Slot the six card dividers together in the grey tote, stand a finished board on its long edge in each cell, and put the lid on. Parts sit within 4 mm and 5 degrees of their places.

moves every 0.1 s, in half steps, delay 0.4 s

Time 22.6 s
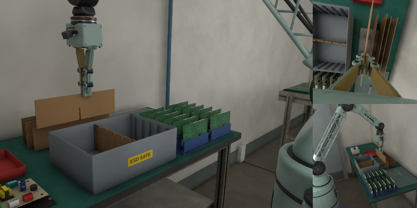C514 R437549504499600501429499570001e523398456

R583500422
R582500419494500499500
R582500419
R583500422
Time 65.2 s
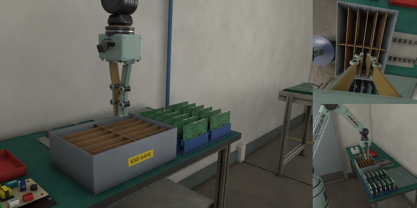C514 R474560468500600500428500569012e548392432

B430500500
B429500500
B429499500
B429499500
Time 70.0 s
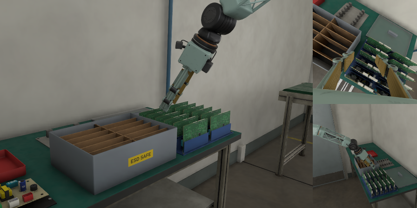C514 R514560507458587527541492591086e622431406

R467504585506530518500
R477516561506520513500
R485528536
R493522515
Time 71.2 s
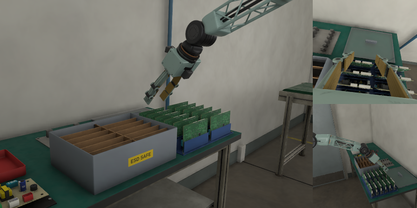C514 R503564541455578543569500572086e614458421

R500508500
hold
R500500500500500500480
R500500500
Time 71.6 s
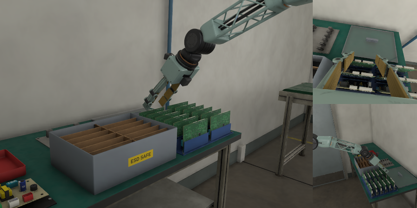C514 R502571541455578544569500572086e613462422

hold
hold
hold
hold
hold
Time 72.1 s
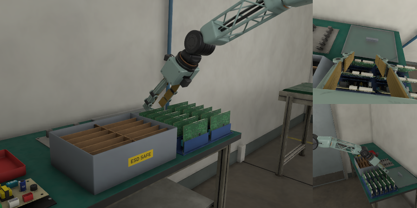C514 R502571541455578544569500572081e613462422

hold
R500476500
R500450500
R498414499
R498400496
R489394484
R478398468
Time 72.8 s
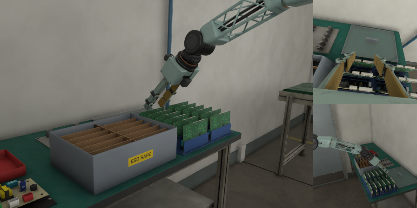C514 R502571541455578544569500572074e613461422

R459422444
R449448426502502501500
R439476416
R436490409502500501500
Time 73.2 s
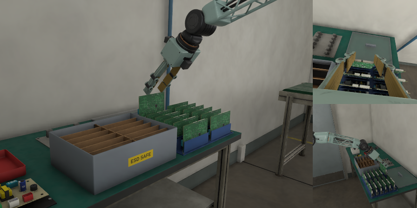C514 R501551540455578543569500572074e615453418

R434500408
R436500409499498502500
R438500410499500502500
R440502414501500503500
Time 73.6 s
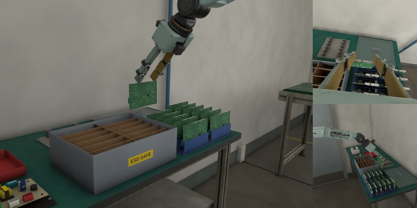C514 R491539526454577545570500572074e611444408

R455510435
R474520463
R490518487
R498508496
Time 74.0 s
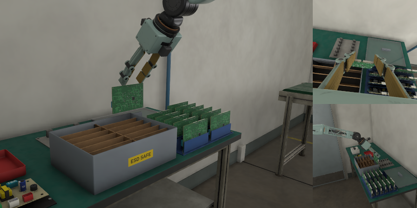C514 R478539507454576545570500572074e605440397

hold
hold
R502512501
R504528500502500501500
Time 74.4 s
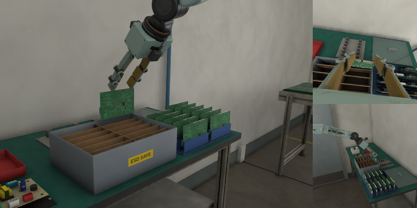C514 R471542498453576546570499572074e601440392

R502550501
R502564501
R500576500502498501500
R500576500502496504500
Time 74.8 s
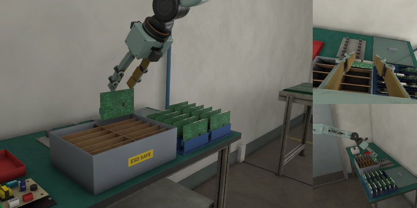C514 R472543497453576545569500572074e601441393

R500568500502496504500
R502560501502496504500
R501548498
R500532500502498501500
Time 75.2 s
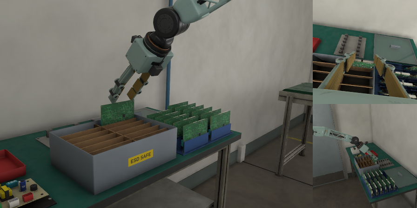C514 R472556498452575546569500572074e599445394

R501516498502498501500
R500512500
R500506500
hold
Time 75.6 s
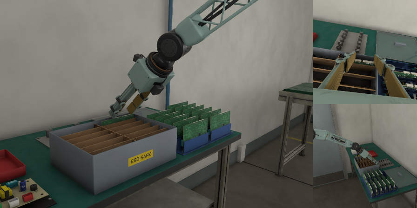C514 R472569498449573546567500574074e597450397

hold
R500500500500500500510
R500500500500500500504
hold
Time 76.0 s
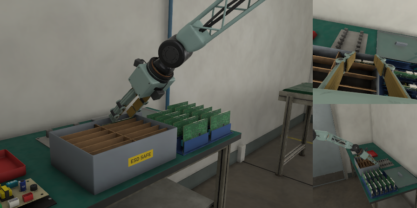C514 R472571498448572546566500575074e597451397

R501500498
hold
R500498500
R500490500
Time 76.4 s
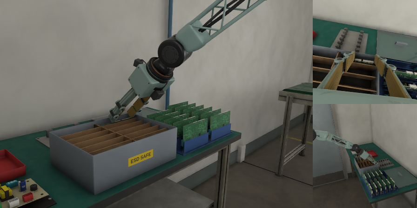C514 R472571498448572546567500575079e597451397

R500474500
R504458505
R521450523498500496500
R541452540494500494500
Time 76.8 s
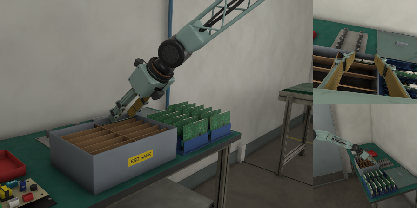C514 R472571498448572546567500575078e597451397

R561470557491502492500
R570488566489502491508
R575500572488502488500
R577500573488502488500
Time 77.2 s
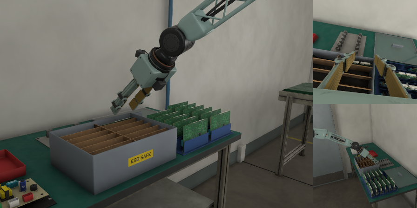C514 R475562501450573546567499574078e599447397

R575502572488502488500
R575502572490502489500
R574504571490504489500
R569504563490504489500
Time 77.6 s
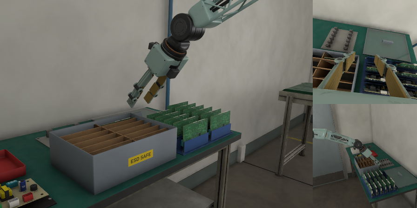C514 R489560514456580541568500574083e606447405

R546518544494502491500
R525526525
R507522507
hold
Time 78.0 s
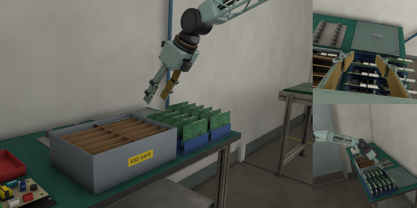C514 R505560529463586535569500573086e612452415

hold
hold
R500518500500502500500
R501532498500504500500
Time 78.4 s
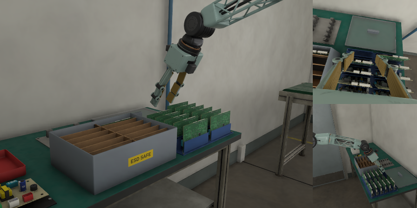C514 R510564534465588533569500572086e614458421

R500540500
R500528500
R502516501
hold
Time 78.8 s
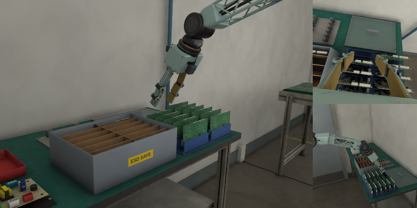C514 R510566534465588534570500572086e614457420

hold
R500500500500500500480
hold
hold
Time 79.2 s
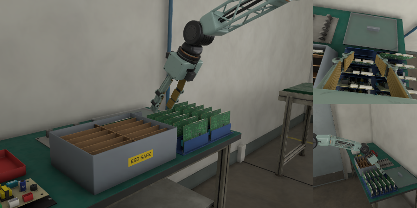C514 R510571534466587534570500571086e613460421

hold
R500500500
hold
hold
hold
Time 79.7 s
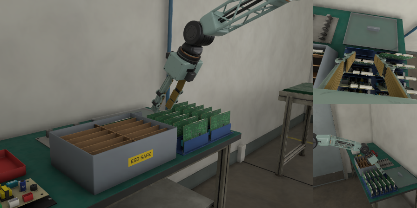C514 R510571533466587534570500571074e613460421

R500476500
R500450500
R498416499
R498398496
R489394484
R477400469
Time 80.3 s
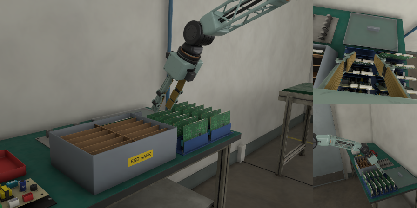C514 R510571534466587534570500571074e613459421

R458422446
R445450429502500501500
R435474418
R434490413502498501500
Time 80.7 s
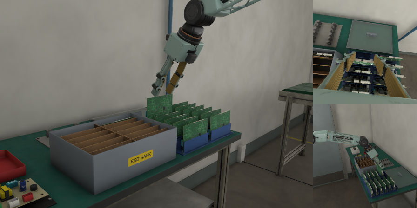C514 R509551532465587534570500571074e615452418

R432500411
R432498411499498502500
R434500413499498502500
R438502417501498503500
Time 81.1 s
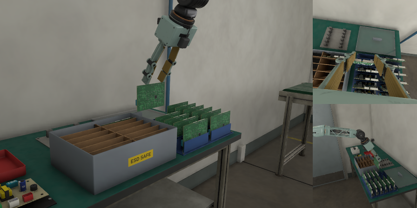C514 R499539519465587535570500571074e611444408

R453510438
R475518464
R490518487
hold
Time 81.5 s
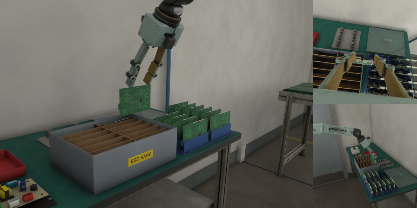C514 R485539501464586535570500572074e605441398

hold
hold
hold
R501514498
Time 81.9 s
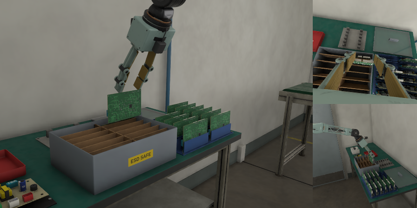C514 R478542491463586536569499572074e601441393

R502530497502500501500
R501550498
R503562499
R502572501
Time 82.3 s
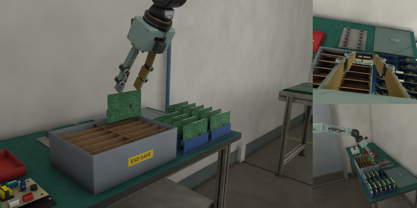C514 R478542491463586535569500572074e601441393

R500578500501498503500
R500570500502496504500
R500558500504494505500
R500544500
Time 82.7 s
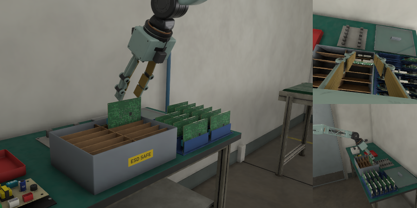C514 R479551491463585536569500572074e600442393

R500532500502498501500
R500520500502498501500
R500512500
hold
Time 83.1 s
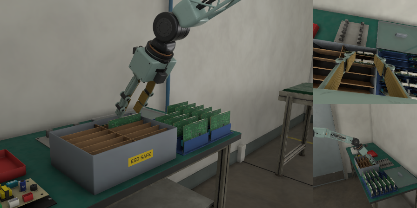C514 R478566491460584537567500574074e599447395

hold
hold
R500500500500500500510
R500500500500500500504
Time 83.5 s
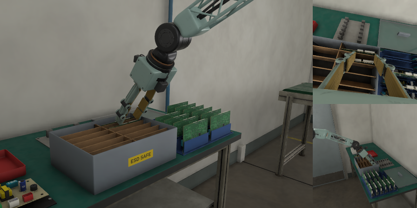C514 R478571491459583537566500575074e598448396

hold
hold
hold
hold
R500498500
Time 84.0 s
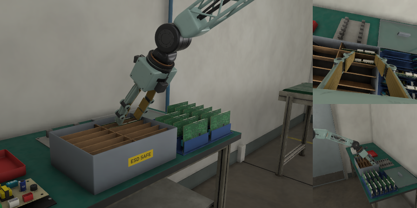C514 R478571491458583537566500575084e598448396

R500496500
R500484500
R500466500
R513452510498500499500
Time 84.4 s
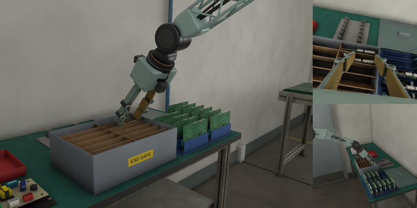C514 R478571491458583537566500575078e598448396

R534450528498502496500
R556462551496502495500
R568480561494502494500
R577498569493502493508
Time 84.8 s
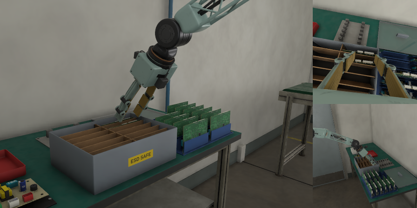C514 R479566491458583537566500575078e599447396

R577504569493502493500
R577500569494504494500
R579500570494504494500
R579500567493504493500
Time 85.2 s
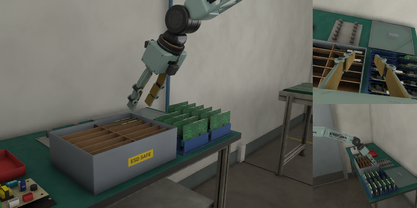C514 R490560502462586535567499574078e605443400

R577502566493502493500
R559510553495502492500
R537526532
R515528514
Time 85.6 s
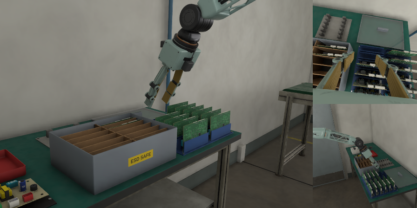C514 R506560516466589532569500573086e612445409

R505516503
hold
hold
hold
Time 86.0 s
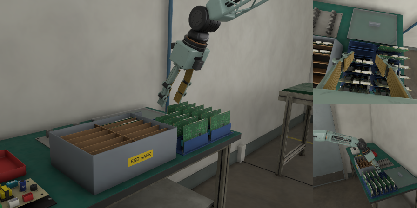C514 R517563526470591529569500572086e617449417

R500514500
R500530500500502500500
R500538500
R499530497
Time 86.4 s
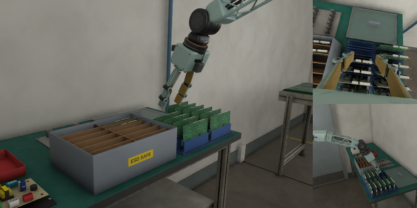C514 R518564526470591529570500572086e617449417

R501516498
hold
hold
R500500500500500500479
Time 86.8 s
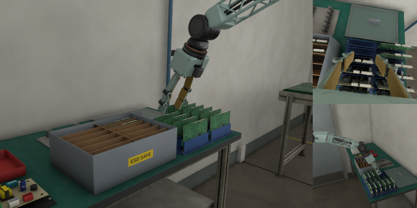C514 R517570526470591530570500571086e616451418

hold
hold
hold
hold
hold
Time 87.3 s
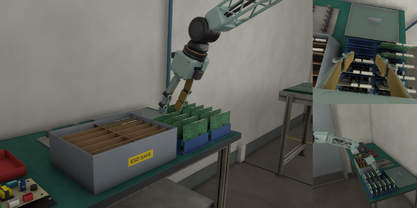C514 R518571526470591530570500571086e616452418

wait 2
R500478500
R500452500
R498416499
R498398496
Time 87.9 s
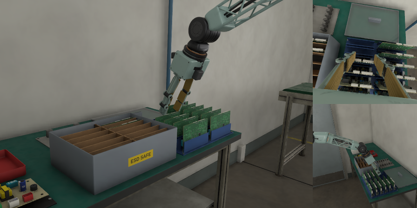C514 R518571526470591530570500571074e616452418

R488392485
R476400471
R457422448
R444448430502500501500
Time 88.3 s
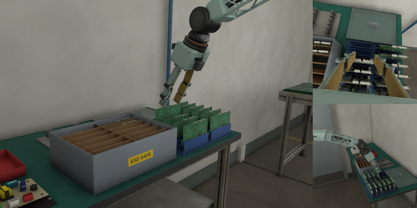C514 R517560526470591530570500571074e617448417

R434474420
R432488416501498503500
R429500414501498503500
R431502413
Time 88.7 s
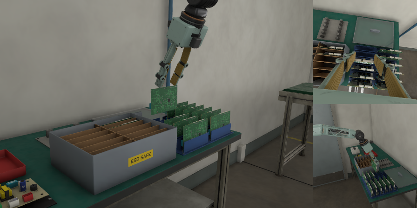C514 R511541518470591530570500571074e617440411

R431498413
R437500419499498502500
R452512440
R472522466
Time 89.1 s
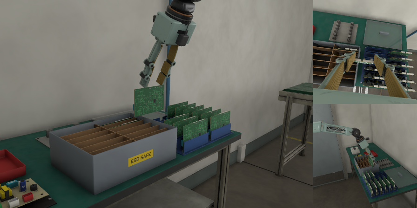C514 R497539500469590531570499572074e611435400

R487518487
hold
R503496499499500502500
hold
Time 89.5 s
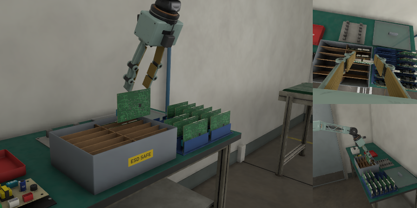C514 R486540486468589532570499572074e605435391

hold
R502516501503500499500
R503532499
R501552498502500501500
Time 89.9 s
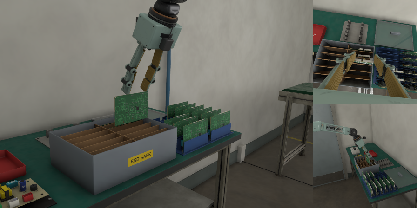C514 R485542485467589531569500572074e604435391

R501562498
R500572500502498501500
R500576500
R500570500502496504500
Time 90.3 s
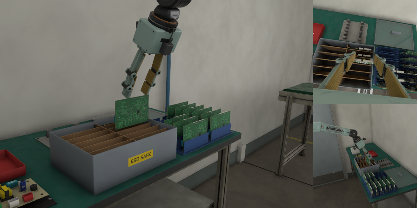C514 R485547485468589532569499572074e604435390

R500560500502496504500
R502542501502496504500
R500530500501496503500
R502520501
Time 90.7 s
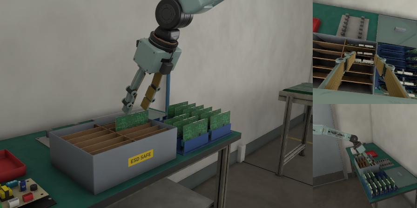C514 R485561485467588533569499573074e601440392

R500512500500498500500
R500504500
hold
hold
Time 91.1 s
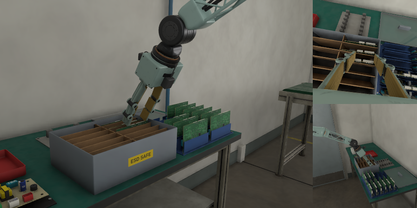C514 R485570485463587533567500575074e600442394

R500502500502500501510
R500502500502500501504
hold
hold
hold
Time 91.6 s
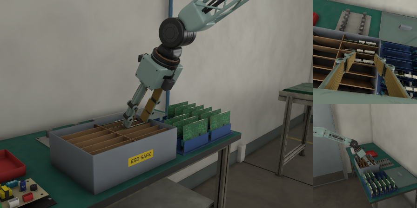C514 R485571485463587533566500575074e600443394

hold
R500498500
R500494500
R500482500
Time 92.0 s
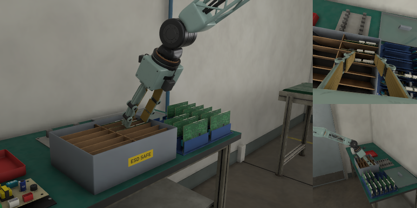C514 R485571485463587533566499575078e600443394

R502466501
R514454511498500499500
R536450529498502496500
R557462549496502495500
R569482559494502494500
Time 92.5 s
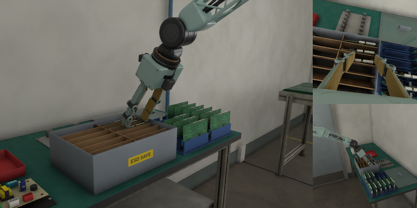C514 R485570485463587533566499575078e601442394

R580498565493502496508
R580502565495502497500
R581498566496504495500
R580502565494504494500
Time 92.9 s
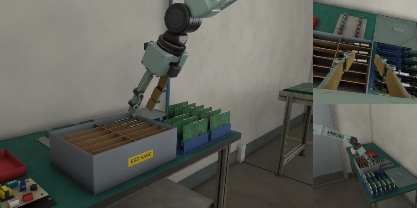C514 R492560490465588533567499574078e605437395

R580502565494504494500
R578502564496502495500
R563510550497502493500
R539524531
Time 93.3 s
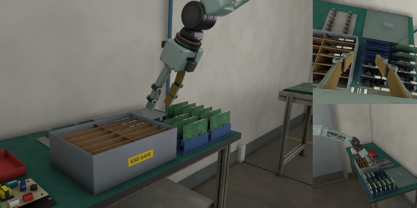C514 R508560504468590530568500573086e614437404

R515528514
hold
hold
hold
